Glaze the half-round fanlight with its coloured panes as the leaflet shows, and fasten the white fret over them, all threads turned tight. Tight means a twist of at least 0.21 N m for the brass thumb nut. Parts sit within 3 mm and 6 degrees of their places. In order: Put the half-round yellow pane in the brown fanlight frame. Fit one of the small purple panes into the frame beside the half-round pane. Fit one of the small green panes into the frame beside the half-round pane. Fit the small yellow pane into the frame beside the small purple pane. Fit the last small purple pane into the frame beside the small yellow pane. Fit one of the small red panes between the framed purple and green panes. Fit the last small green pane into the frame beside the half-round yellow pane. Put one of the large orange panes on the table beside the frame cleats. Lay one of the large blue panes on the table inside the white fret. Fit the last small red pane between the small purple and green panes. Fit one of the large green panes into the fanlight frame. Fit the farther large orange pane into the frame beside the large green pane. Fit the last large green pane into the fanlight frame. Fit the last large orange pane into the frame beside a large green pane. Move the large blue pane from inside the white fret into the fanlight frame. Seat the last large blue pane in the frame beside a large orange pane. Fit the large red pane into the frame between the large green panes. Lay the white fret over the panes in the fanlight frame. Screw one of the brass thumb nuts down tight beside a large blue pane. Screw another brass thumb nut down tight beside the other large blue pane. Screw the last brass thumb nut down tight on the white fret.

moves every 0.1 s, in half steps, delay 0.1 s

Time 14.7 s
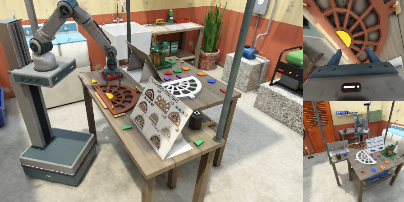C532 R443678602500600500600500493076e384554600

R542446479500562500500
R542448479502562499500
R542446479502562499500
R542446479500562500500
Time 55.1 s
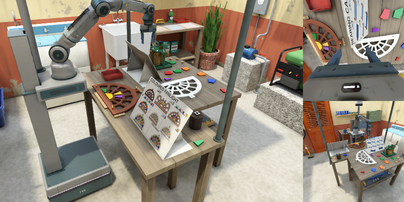C532 R506625669500600500589500546076e435554617

B569500498
B565500499
B558500499
B551500499
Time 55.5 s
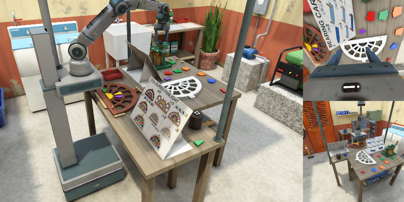C532 R527626680500600500589500545076e453554627

B542500499
B533500499
B522500500
B511500500
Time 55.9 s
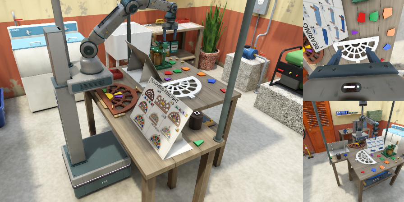C532 R542626688500600500589500545076e471554637

hold
hold
hold
hold
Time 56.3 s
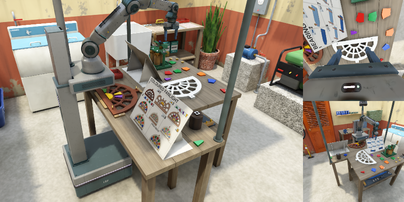C532 R542625689500600500589500545076e471554637

hold
hold
R500520500
R501544502
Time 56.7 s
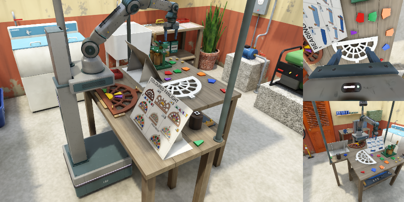C532 R542626689500600500589500545076e471555637

R502572501
R502590501
R500608500
R501618502
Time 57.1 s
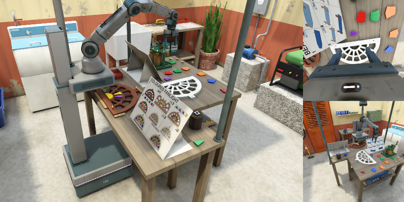C532 R542644689500600500589500545076e475559638

R501624502
R503624503
R501624502
R501622502
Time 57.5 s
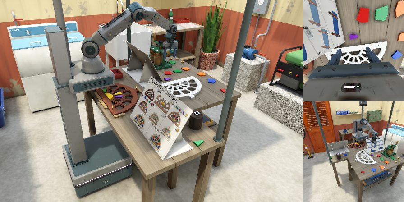C532 R542669689500600500589500545076e482569640

R501616502
R502608501
R501596502
R500584500
